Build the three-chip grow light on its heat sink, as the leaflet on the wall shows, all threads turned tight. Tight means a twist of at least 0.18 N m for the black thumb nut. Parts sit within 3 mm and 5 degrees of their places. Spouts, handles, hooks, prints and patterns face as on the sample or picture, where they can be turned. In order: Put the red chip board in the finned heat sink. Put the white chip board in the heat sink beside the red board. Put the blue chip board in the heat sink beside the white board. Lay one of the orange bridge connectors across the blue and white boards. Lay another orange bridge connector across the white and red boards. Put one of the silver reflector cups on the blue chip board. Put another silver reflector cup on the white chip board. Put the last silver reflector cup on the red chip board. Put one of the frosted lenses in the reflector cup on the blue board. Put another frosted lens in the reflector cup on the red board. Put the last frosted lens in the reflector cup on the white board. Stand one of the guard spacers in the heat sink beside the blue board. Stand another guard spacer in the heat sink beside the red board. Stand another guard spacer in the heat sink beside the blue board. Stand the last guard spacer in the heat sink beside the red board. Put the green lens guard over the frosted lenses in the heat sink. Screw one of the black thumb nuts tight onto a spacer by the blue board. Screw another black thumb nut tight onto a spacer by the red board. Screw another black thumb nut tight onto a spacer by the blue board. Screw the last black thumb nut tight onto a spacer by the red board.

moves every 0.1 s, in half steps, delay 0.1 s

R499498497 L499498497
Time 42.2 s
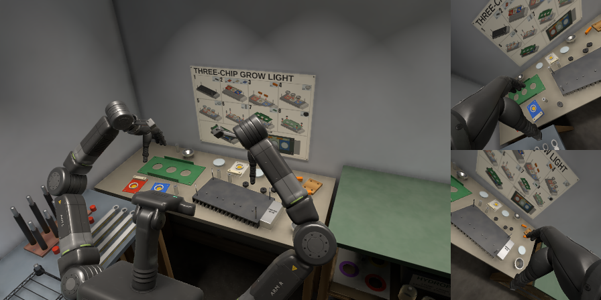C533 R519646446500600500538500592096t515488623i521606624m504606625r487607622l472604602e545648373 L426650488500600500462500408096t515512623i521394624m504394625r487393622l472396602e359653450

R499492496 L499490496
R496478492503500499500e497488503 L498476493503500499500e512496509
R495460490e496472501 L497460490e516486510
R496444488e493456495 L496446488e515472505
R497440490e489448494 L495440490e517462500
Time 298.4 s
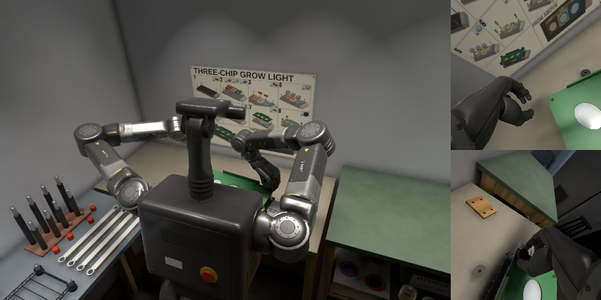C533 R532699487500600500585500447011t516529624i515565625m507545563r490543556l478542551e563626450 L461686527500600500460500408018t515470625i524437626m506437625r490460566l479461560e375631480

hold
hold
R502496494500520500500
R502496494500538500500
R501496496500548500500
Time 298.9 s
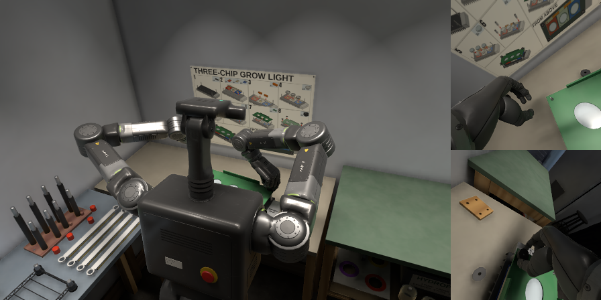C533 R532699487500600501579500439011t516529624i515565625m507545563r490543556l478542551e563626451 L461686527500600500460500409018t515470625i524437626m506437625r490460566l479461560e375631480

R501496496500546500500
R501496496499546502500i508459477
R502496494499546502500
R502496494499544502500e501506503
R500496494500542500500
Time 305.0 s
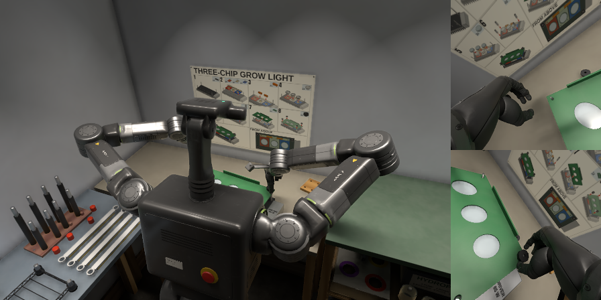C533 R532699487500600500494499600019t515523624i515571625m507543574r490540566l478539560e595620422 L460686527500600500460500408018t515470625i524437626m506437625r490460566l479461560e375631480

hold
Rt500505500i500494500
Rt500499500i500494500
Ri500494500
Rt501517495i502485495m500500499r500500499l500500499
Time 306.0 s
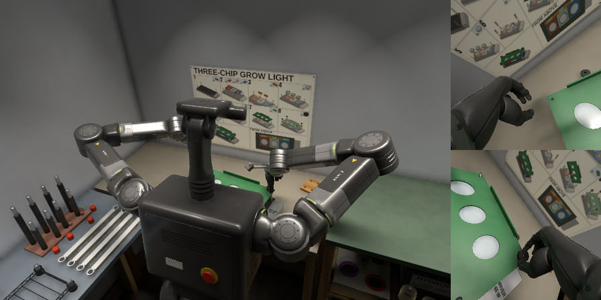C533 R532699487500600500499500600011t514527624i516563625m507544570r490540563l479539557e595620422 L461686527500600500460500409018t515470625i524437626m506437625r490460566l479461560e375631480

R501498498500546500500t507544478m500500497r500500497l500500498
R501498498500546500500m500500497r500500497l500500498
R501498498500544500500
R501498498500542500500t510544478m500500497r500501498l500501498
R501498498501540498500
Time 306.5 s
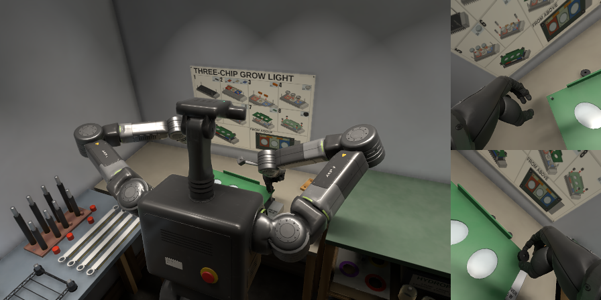C533 R532699487499600500536500593011t512528624i516563625m507544566r491540559l479540553e589619429 L461686527500600500460500408018t515470625i524437626m506437625r490460566l479461560e375631480

R501498498498538499500
R501498498498534499500t511544478m500501498r499501499l500501499
R501498498500532500500
R501498498500528500500e474492518
R501498498500520500500i508461478r500501499l500501499
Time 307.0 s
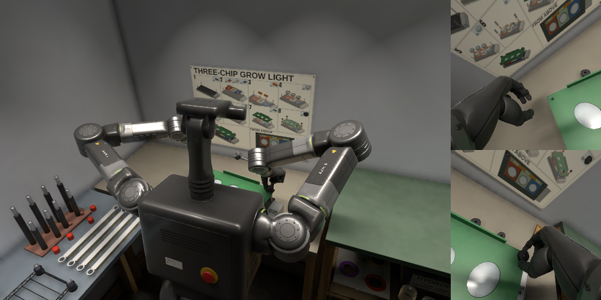C533 R533699487500600500563500578011t513528624i516563625m507545563r490541557l478541552e583619435 L461686527500600500460500408018t515470625i524437626m506437625r490460566l479461560e375631480

R498498499500510500500
hold
Rr500502499
hold
R500498500500502500500
R501498498500518500500
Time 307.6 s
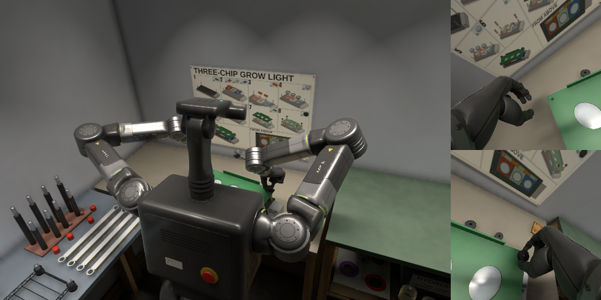C533 R533699487500600500568500573011t514528624i515563625m507545562r490543556l478542551e580618437 L461686527500600500460500409018t515470625i524437626m506437625r490460566l479461560e375631480

R501498498500536500500
R498498499500546500500
R498498499500546500500
R500498500502544501500
R501498498502544501500
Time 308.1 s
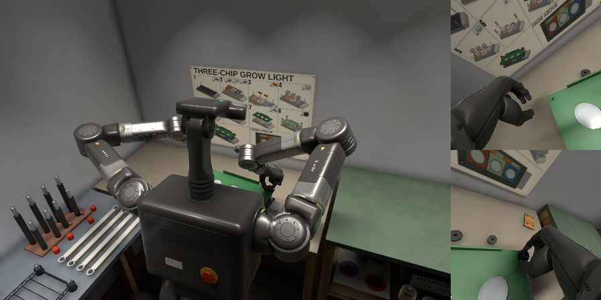C533 R533699487500600500588500548011t515528624i515564625m507545562r490543556l478542551e575619441 L461686527500600500460500408018t515470625i524437626m506437625r490460566l479461560e375631480

R501498498500544500500
R500498500500542500500
R500498500500538500500
R500498500500536500500
R501498498500532500500
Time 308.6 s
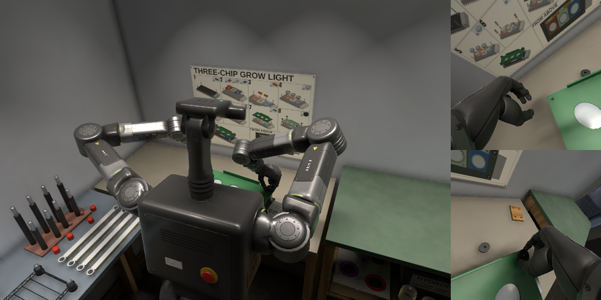C533 R532699487500600500599500514011t515529624i515564625m507545562r490543556l478542551e569621446 L461686527500600500460500408018t515470625i524437626m506437625r490460566l479461560e375631480

R501498498500526500500
R501498498501516503500
Rt508542479
hold
R500498500500500500500
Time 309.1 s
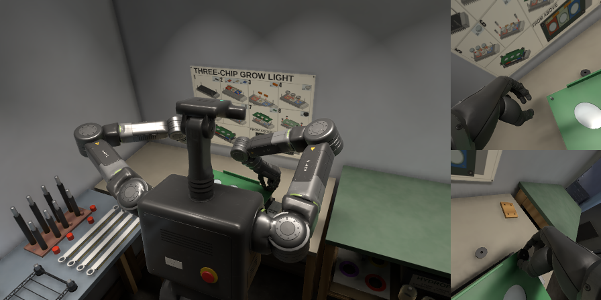C533 R532699487500600500600500499011t516529624i515564625m507545562r490543556l478542551e568623447 L461686527500600500460500408018t515470625i524437626m506437625r490460566l479461560e375631480

hold
hold
R500498500500518500500
R501498498500538500500
R501498498500548500500
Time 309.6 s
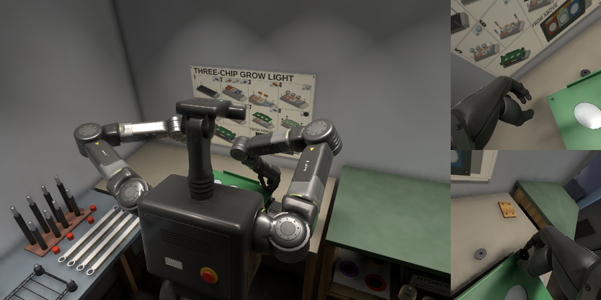C533 R532699487500600500600500491011t516529624i515564625m507545562r490543556l478542551e567623448 L461686527500600500460500408018t515470625i524437626m506437625r490460566l479461560e375631480

R501498498502548501500
R501498498502546501500
R501498498500544500500e489506507
R501498498500542500500
R501496498500542500500
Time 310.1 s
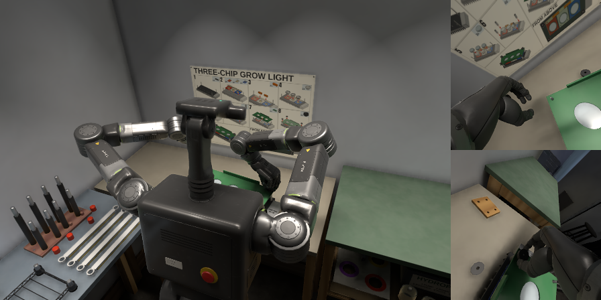C533 R532699487500600500588500453011t516529624i515564625m507545562r490543556l478542551e564626450 L461686527500600500460500409018t515470625i524437626m506437625r490460566l479461560e375631480

R503498499499540502500
R503498499499536502500t505542479i509459477
R501498498500532500500
R501498498500528500500
hold
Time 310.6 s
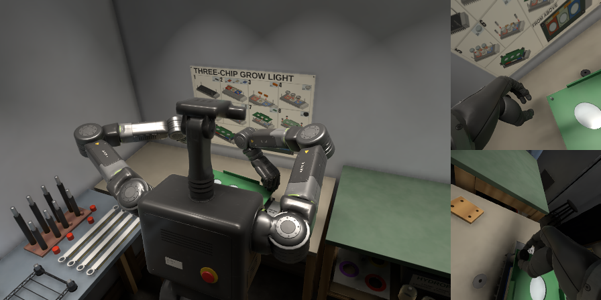C533 R532699487500600500570500428011t514529624i515564625m507545562r490543556l478542551e563628451 L461686527500600500460500408018t515470625i524437626m506437625r490460566l479461560e375631480

R499496496502506501500
hold
hold
Rt510542479
R501498498500504500500
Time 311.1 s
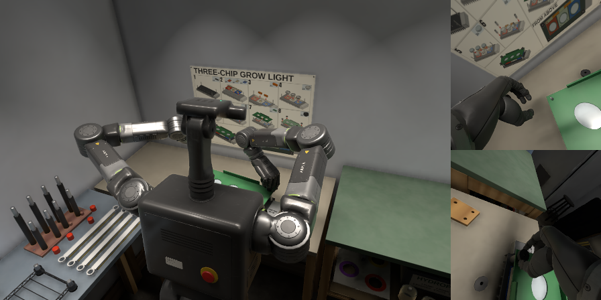C533 R532699487500600500566500425011t513529624i515564625m507545562r490543556l478542551e563629451 L461686527500600500460500408018t515470625i524437626m506437625r490460566l479461560e375631480

R501498498500518500500
R501498498500534500500
R501498496500542500500
R501498498499544502500
R499496497502542501500
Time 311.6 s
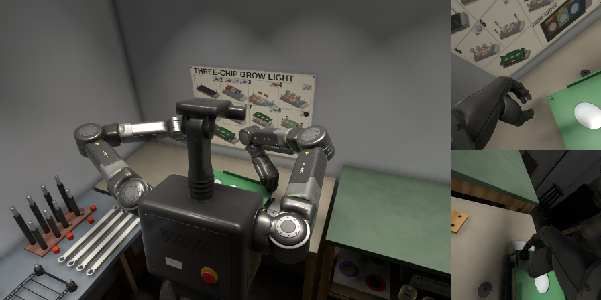C533 R532699487501600500548500412011t514529624i515564625m507545562r490543556l478542551e564630452 L461686527500600500460500408018t515470625i524437626m506437625r490460566l479461560e375631480

R499496496502542501500
R499498496500540500500
R499498497499538502500
R499496497500536500500
R499496497502534501500t512542479
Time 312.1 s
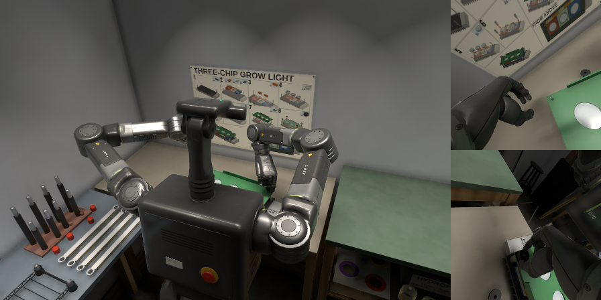C533 R532699487500600500516500401011t512529624i516564625m507545562r490543556l478542551e566633451 L461686527500600500460500408018t515470625i524437626m506437625r490460566l479461560e375631480

R499498497502530501500
R499498497501526503500
Rt514542479
R499496497500506500500
hold
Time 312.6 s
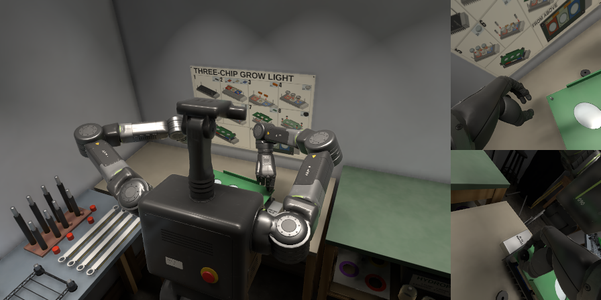C533 R532699487500600500496500400011t512529624i516564625m507545562r490543556l478542551e569634450 L461686527500600500460500408018t515470625i524437626m506437625r490460566l479461560e375631480

hold
R499498497502510501500
R499498497502516501500e503492497
R501496498502520501500
R501496498500520500500
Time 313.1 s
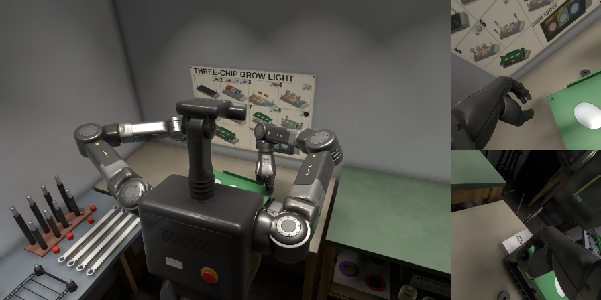C533 R532699487500600500489500401011t512529624i516564625m507545562r490543556l478542551e570633449 L461686527500600500460500408018t515470625i524437626m506437625r490460566l479461560e375631480

R501498498500518500500t515542478i508460477
R501498498500514500500
R499496497502510501500
hold
hold
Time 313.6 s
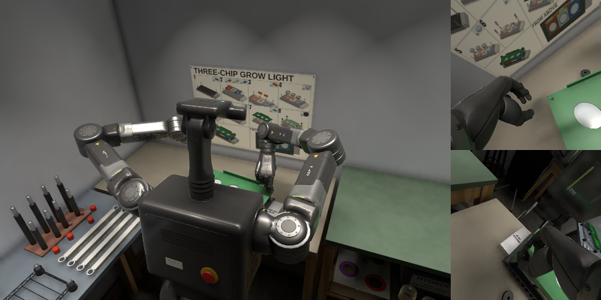C533 R532699487500600500478500402011t512529624i516564625m507545562r490543556l478542551e571633449 L461686527500600500460500408018t515470625i524437626m506437625r490460566l479461560e375631480

hold
Lt500504501i500494502m500503498
Rt516543478i508461478 Lt500517502i498480503m499514486
Lt500531501i496467501m499518469
Lt500536498i493466497m500515459
Lt500527496i494478495m501505466
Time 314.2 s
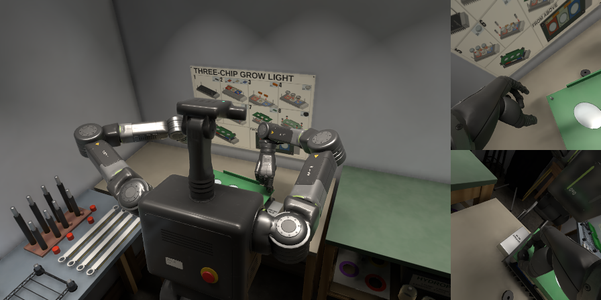C533 R532699486500600500478500402011t513528624i516564625m507545562r490543556l478542551e571633448 L461686527500600500460500408045t515492627i521410628m505454601r490460566l479461560e375631480

Li495490497m501500482
Lm501500493
hold
Rt512534486i505469486 L503498497t501498501i500502501
Rt505512497i501489497 L517500495500498500500t501492501i500506501m500500499
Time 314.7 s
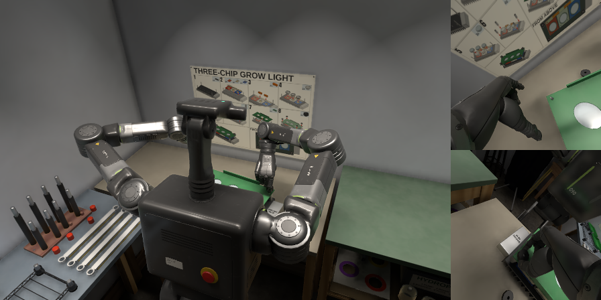C533 R532699486500600500478500402011t513528624i516564625m507545562r490543556l478542551e571633448 L461686527500600500460500408071t515512623i515396624m507457575r490460566l479461560e375631480

Rt500499500i500501500 L532502493500494500500t500489501i500512501
R503496499t500499500i499501500 L550506491500490500500t500486501i500513500
Rt501499500i500502500 L562508488502486501500i500511500
R501494498t501498500i500501500 L566508488500486500500t500495499i500511500
R501492498t502494500i500505500m500500502r500499501l500499501 L566508488500486500500t500497498i500512500
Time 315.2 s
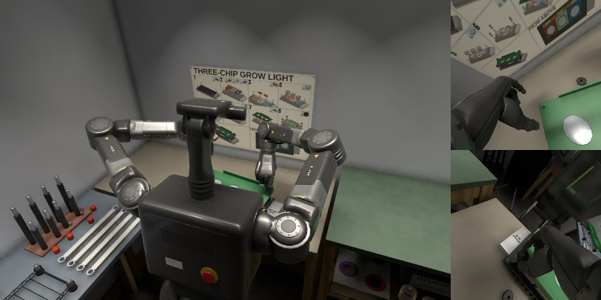C533 R532699487500600500478500403015t513526624i516567626m507545562r490543556l478542551e571633448 L471688525500600500467500406046t515496626i515413625m506457574r490460566l479461560e383628486

R503480497500498500500i499506500m500499506r500499502l500500503 L566508488500486500500t500492499i500511500
R511468498500494500500t501498500m500498507r500498506l500499504 L566508488502486501500t500489500i500505500e582482532
R536464496500482500500i499500500m499499507r500499504l501498506 L567508486502486501500t500489500i500504500
R562470495500470500500m499500506r500498506 L567508486500486500500t500499500i500503500
R576482491500462500500t501501500r500499505l500499502 L567510486500486500500t500496500i500509499m500500499r500500499l500499499
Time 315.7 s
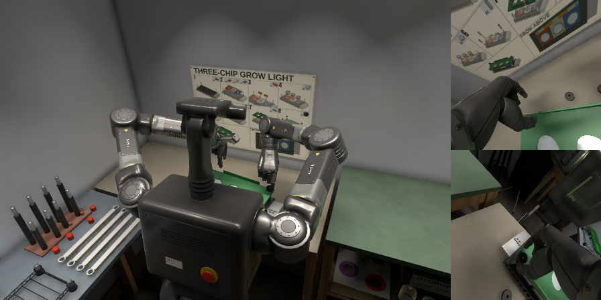C533 R537693487500600500486500401021t514522624i515572626m506543571r490541561l478540556e572630447 L487690523500600500478500402029t515485624i515425626m506457574r490460566l479461560e403624494

R579488493500458500500l500500502e514476484 L565510490500486500500t500498500i500501500m499500500r500500501l500499500
R579490493500458500500e512472483 L565510490501486498500t500495500i500498500r500500501e582498515
R579488495500458500500m500500501r500500501e511470483 L564514489501488498500m500500501e579500510
R577488492500460500500e514472480 L557528489502488501500l500501500
R577490492501460498500l501499501e516476480 L548546490500490500500r500500499
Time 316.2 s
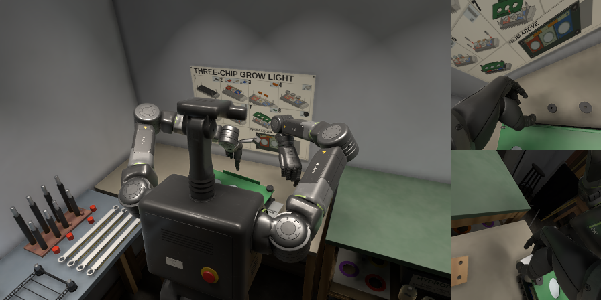C533 R556691486499600500521501402020t515522624i515572626m506543574r490540566l478540559e577624442 L504694521500600500490500401025t515481624i515426625m506457574r490460567l479460560e422624499

R579490495501458498500 L531568492500494500500
R579490495499458497500 L512582496
R577490494498458499500 L501568498
R577490494500458500500 L498540499
R577488494500458500500 L499514497
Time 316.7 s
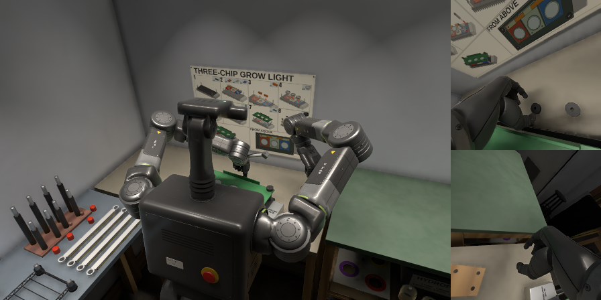C533 R576689485499600500554500416020t515522624i515572626m506543574r490540566l479539560e583620436 L509710520500600500494500400024t515481624i515426625m506457574r490460566l479461560e433633501

R577488494501460498500 L499508497
R577490494501460498500
R577492494501460498500 L498502499
R577490494500458500500
R577488494500458500500
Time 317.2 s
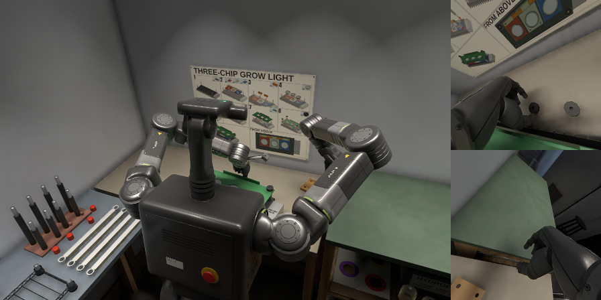C533 R596687483500600500580500440020t515522624i515572626m506543574r490540566l479539560e591618426 L509712520500600500494500400024t515481624i515426625m506457574r490460566l479461560e434635502

R577488494501458498500
R577490494503460499500
R576490496502460501500
R576490496500458500500e534518448
R576488496501458498500e534524448
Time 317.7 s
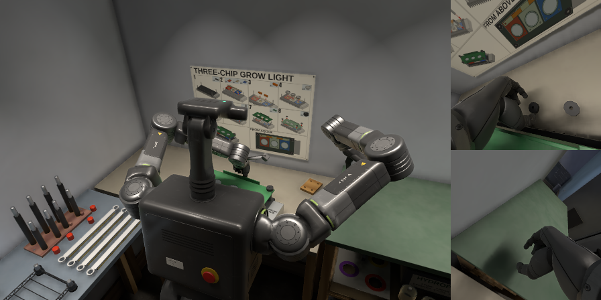C533 R616685483499600500596501471020t515522624i515572626m506543574r490540566l479539560e599619414 L509712520500600500494500400024t515481624i515426625m506457574r490460566l479461560e434635502

R575490493501460498500e530524453
R575490493501460498500e526522452
R570492494501462498500e522522457
R553504496500470500500e517524470
R530518498500482500500e509518486
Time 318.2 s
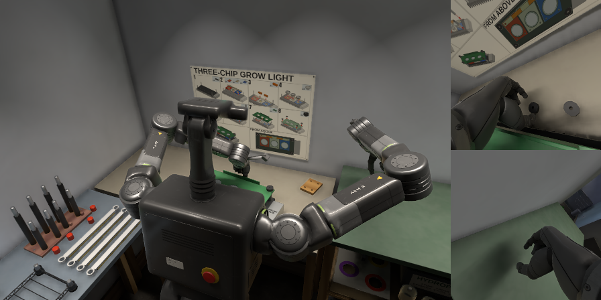C533 R635683481500600500600500505020t515522624i515572626m506543574r490540566l479539560e607624402 L509712519500600500494500400024t515481624i515426625m506457574r490460566l479461560e434635502

R511516500
hold
hold
hold
hold
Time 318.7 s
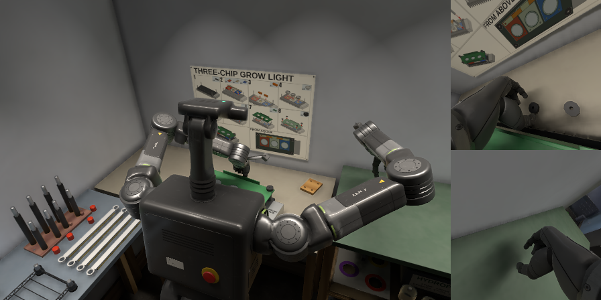C533 R637686482500600500599500510020t515522624i515572626m506543574r490540566l479539560e608626400 L509712520500600500494500400024t515481624i515426625m506457574r490460566l479461560e434635502

hold
hold
R494496500 L496500501e503494499
R494496500
hold
hold
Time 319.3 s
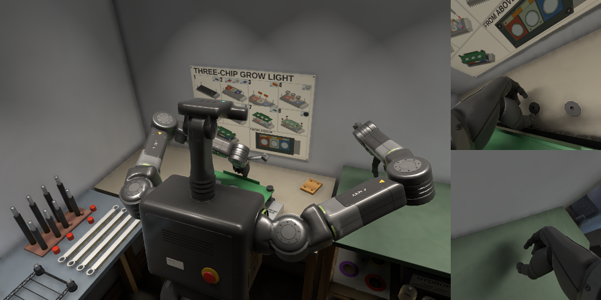C533 R637686482500600500599500510020t515522624i515572626m506543574r490540566l479539560e608626400 L509713520500600500494500400024t515481624i515426625m506457574r490460566l479461560e434634501

L498510499
L498522499501498498500
L496530499
L496526499500498500500
L496518499
L498510499
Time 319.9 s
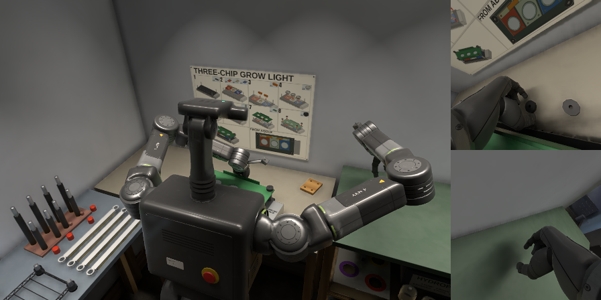C533 R637686482500600500599500510020t515522624i515572626m506543574r490540566l479539560e608626400 L509718520500600500495500400024t515481624i515426625m506457574r490460566l479461560e435637502

hold
hold
hold
Lt500495500i500505500
hold
Lt500495500i500505500
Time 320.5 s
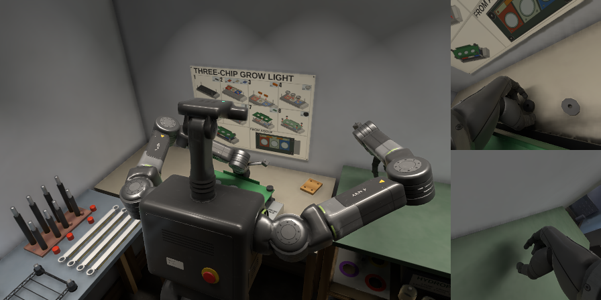C533 R637686482500600500599500510020t515522624i515572626m506543574r490540566l479539560e608626400 L509719520500600500495500400023t515480624i515427625m506457574r490460566l479461560e435638502

Lt500496500i500505500
Lt500496500i500505500
Lt500496500i500505500
Lt500499500i500501500
Lt500496499i500505499m500500499
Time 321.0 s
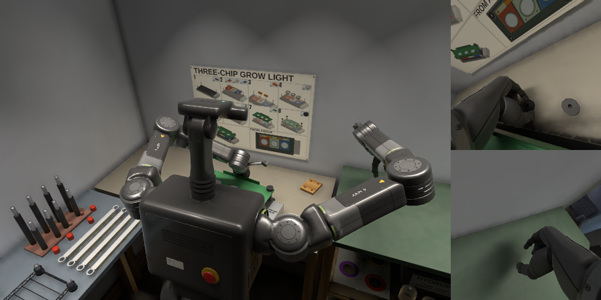C533 R637686482500600500599500510020t515522624i515572626m506543574r490540566l479539560e608626400 L509719520500600500495500400014t515474625i515434626m506457574r490460566l479461560e435638502

Lt500491497i501509497m500500497r500500497l501499498
Lt500488497i501512497
Lt501489497m500500497r500500497l501500497
Lt501488497m500500497r500500497l500500497
Li502511497m500500497r500500497
